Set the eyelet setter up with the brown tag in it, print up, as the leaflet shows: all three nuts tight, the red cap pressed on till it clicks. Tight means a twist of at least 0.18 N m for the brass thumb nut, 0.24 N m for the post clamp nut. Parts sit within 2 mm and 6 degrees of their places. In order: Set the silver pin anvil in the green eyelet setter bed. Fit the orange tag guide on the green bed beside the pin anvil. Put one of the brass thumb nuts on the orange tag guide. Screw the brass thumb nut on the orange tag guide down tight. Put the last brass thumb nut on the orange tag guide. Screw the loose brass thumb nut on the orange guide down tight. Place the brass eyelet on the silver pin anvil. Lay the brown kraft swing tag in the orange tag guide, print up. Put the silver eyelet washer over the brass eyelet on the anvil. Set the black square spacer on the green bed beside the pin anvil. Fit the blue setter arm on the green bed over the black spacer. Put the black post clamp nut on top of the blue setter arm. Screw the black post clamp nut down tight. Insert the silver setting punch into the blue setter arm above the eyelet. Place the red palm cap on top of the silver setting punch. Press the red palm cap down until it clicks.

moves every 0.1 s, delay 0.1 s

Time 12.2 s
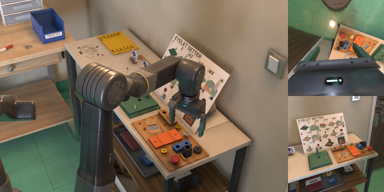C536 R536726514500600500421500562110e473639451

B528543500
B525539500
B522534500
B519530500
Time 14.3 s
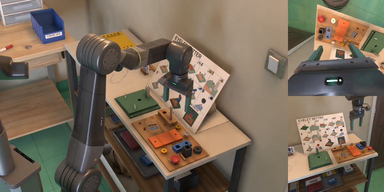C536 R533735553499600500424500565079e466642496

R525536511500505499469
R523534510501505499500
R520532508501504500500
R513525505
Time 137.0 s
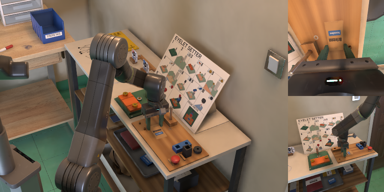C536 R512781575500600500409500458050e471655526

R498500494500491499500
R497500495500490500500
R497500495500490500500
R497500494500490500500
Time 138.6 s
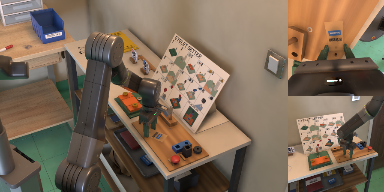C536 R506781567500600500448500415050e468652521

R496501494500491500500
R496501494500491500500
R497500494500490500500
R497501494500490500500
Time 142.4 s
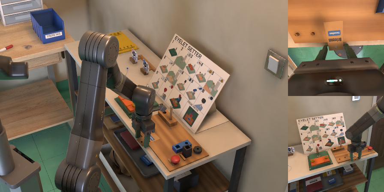C536 R498781552493600496552500415058e465648514

hold
R499499499499500502500
hold
hold
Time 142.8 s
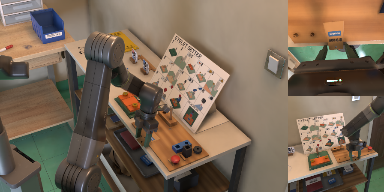C536 R497781552483598490552500415058e468650516

R500502499
R500503499
R500503499
hold
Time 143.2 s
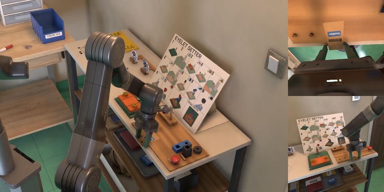C536 R497781552483598490552500415058e469650517

hold
R499499499500500500489
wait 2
R500500500
hold
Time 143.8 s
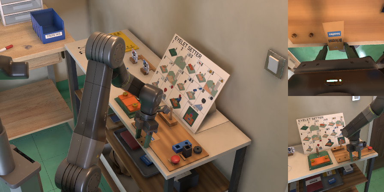C536 R497782552483598490552500415058e469650517

hold
hold
hold
R500491499
R500482501500502500500
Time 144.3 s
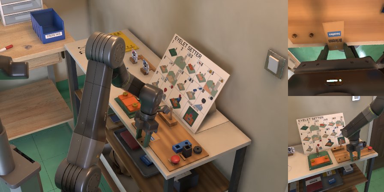C536 R497782552483598490552500415050e469650517

R498479506500507499500
R497482512500513499500
R497487514500517499500
R498493513501518499500
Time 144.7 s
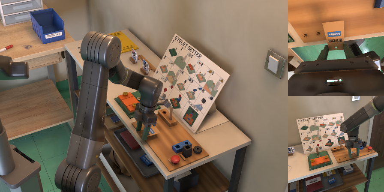C536 R497773556483598492540500408050e466647513

R498496513501519499500
R498496513500519499500
R498497513500519499500
R498497512501519499500
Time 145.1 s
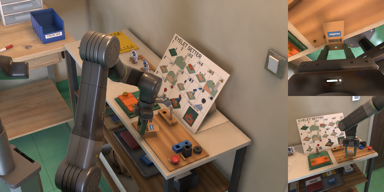C536 R496772562483598497512500401050e465647513

R498498512500518499500
R498498512500518499500
R498499513500519499500
R498499513500519498500
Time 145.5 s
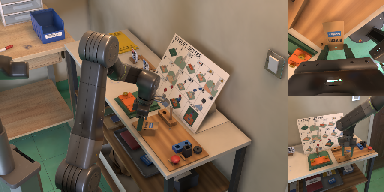C536 R495771568484599502483500401050e464647514

R498499512500519498500
R498499512500519499500
R499499512500518499500
R499499512500518499500
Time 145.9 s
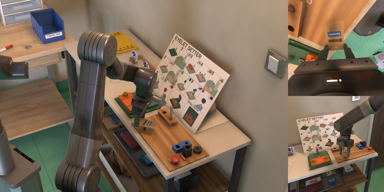C536 R495771574488599506455500411050e463648515

R498498512499519499500
R498498512499519499500
R498499512500519499500
R499499512500519499500
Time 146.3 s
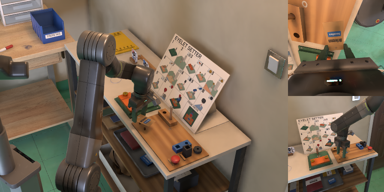C536 R494771579491599508432500427050e462649517

R499499512499519499500
R498499512499519499500
R498499511499518500500
R499499511499518500500
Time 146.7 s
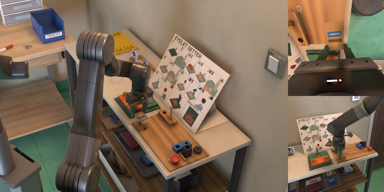C536 R493770585495600508414500450050e461650520

R499498512499519499500
R498499512499519499500
R498499511500519500500
R498499511500519500500
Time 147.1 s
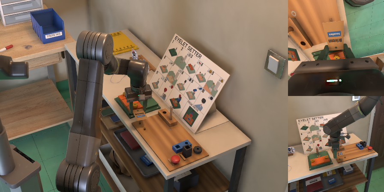C536 R493770591498600508403500476050e460652524

R498498511499519500500
R498498511499519500500
R498499511499519500500
R498499511499518500500
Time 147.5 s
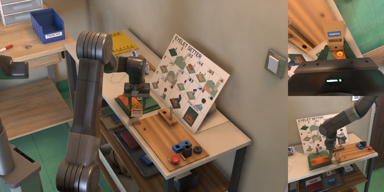C536 R492770596500600506400500506050e459653527

R498499511499518500500
R498499511499519500500
R498498511499519500500
R499498511499519501500
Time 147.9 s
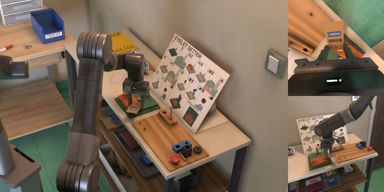C536 R491770601502600504406500534050e459656531

R499499511499519501500
R498499511499518501500
R497499511500518500500
R498499512500519500500
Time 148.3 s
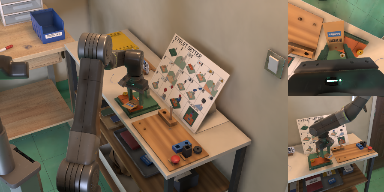C536 R490769607501600502419500559050e459659535

R498499512499519501500
R498500512499519501500
R497501514500518501500
R497502517500517501500
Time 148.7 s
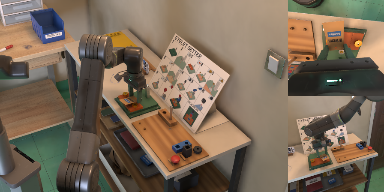C536 R489770613501600500440500580050e458662539

R498506515500512501500
R498509510500506501500
R499506504
hold
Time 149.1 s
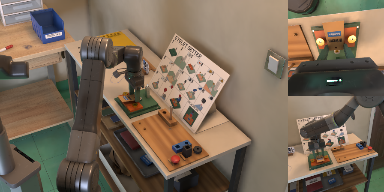C536 R488773619500600499453500588050e459667544

hold
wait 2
R504499501501500499500
R508499503501501498500
R510499503
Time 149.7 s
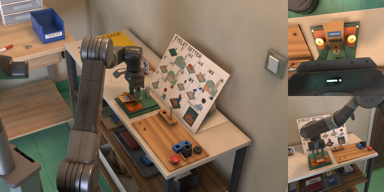C536 R489773619500600500453500588050e459667545

R509499503
R509499504
R508500504
R505501502
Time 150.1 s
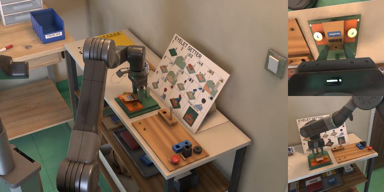C536 R493773621501600500454500589050e461669546

R502503499
R500503498
R500502499
hold
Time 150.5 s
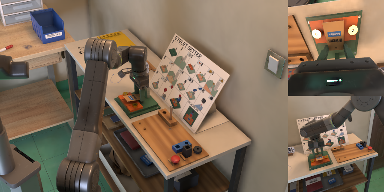C536 R494774622501600500453500589050e461671547

hold
R500499498
R499499498
R499499498
hold
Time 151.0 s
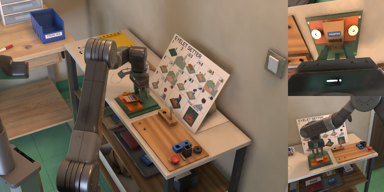C536 R494775622501600500453500588050e461671547

R500500499
R500501499
R500501499501500498500
R500500499502500496500
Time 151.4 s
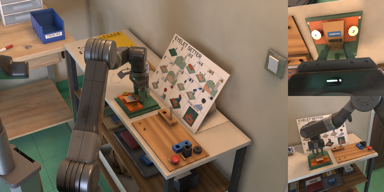C536 R494775622501600500453500588050e461671547

R501500499504500494500
R501500499504500492500
R501500499504500492500
R500500499504500493500
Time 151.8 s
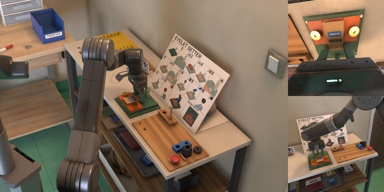C536 R494776622510599505453500588050e459669546

R500500499504500495500
R500500499502500496500
R500499498501500498500
R500499499
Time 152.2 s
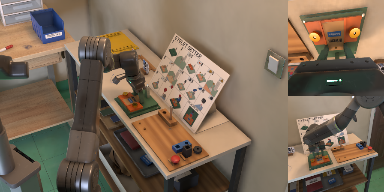C536 R494776622518598510453500589050e456667545

hold
hold
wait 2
R501499498
hold
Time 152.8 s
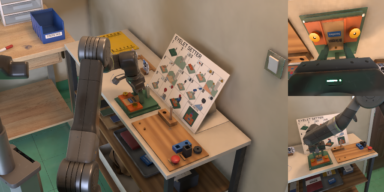C536 R494776622519598510453500588050e456667545

hold
hold
hold
R500499499500500500508
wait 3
R500498498
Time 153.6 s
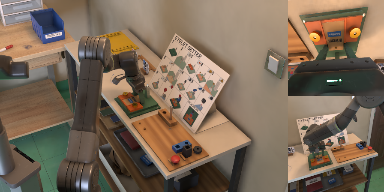C536 R494776622519598510453500588057e456667545

R500491496
R502483492500502500500
R507480485500508501500
R513481478499513502500
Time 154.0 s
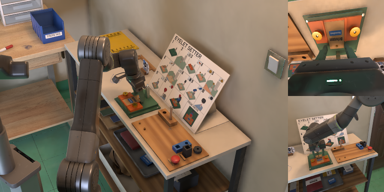C536 R495773621519598510454500589058e456665542

R515483477499516502500
R514486478499518502500
R514488479500519502500
R514489479500519502500
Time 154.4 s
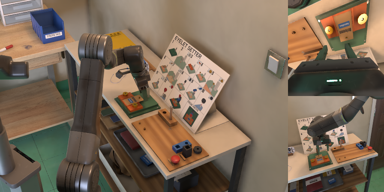C536 R501765612518598504476500597058e459660536

R514488478499518502500
R514488479500518502500
R514489479500519502500
R514489479500519503500
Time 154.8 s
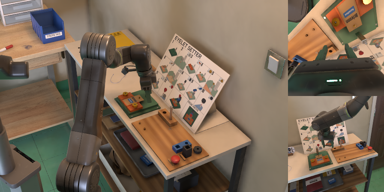C536 R507761603515599500505500600058e462657531

R514489479500518503500
R514488479501518502500
R513488480501518502500
R513488480500518502500
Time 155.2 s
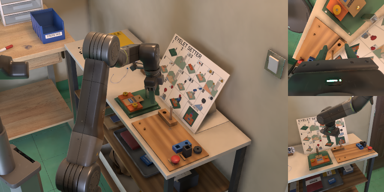C536 R513756594510599497533500594058e465654526

R514488480501518502500
R514489479501519502500
R513490479501519502500
R514492480501518501500
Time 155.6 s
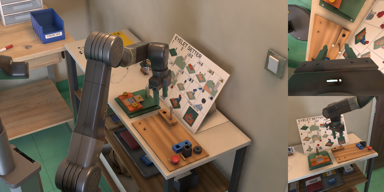C536 R519751585506600496558500581058e468651520

R514496479501518501500
R514501480502518501500
R513509482502518501500
R510517485502518501460
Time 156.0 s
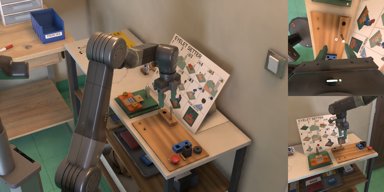C536 R525750577503600497578500562058e470650515

R506523490502518501500
R504528493502518501500
R502536496501513501500
R501541497501507500500
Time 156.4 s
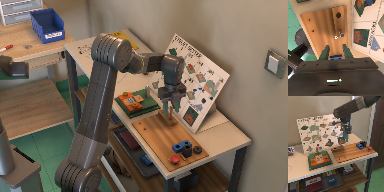C536 R529760572500600499592500538033e474651517

R500534499
R499523499
R499512499500500500500
hold
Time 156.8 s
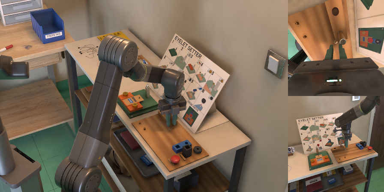C536 R529775572500600500595500532018e479656522

hold
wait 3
R499499500
hold
R499500500
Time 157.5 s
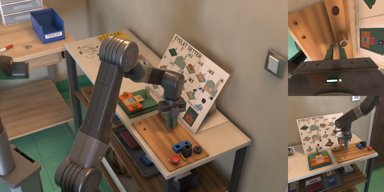C536 R529776572500600500595500532018e479656523

hold
hold
R500505500
R499511500
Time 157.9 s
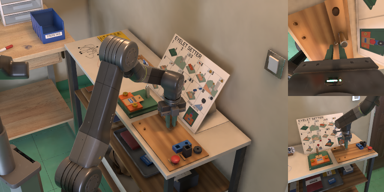C536 R529776572500600500595500532018e479656523

R499511499
R500508499
R500505499
R500504499
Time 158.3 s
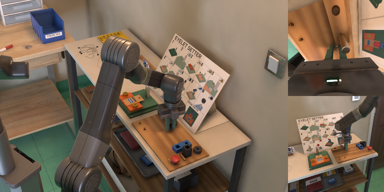C536 R529780572500600500595500532018e480658525

R501502500
R502501500
R504501501
R505501501
